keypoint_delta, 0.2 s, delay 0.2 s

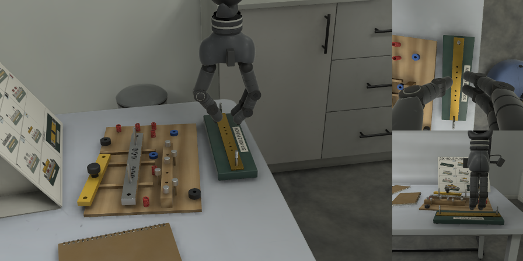R 51 480 952, 0 100 0, 99 0 10, 19, tips 0 -21 177, 15 20 178, -15 20 178. Camera 553, -2 48 88, 100 3 0

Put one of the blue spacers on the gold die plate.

R500498500489501498511501500t500490504i500510503m500510503
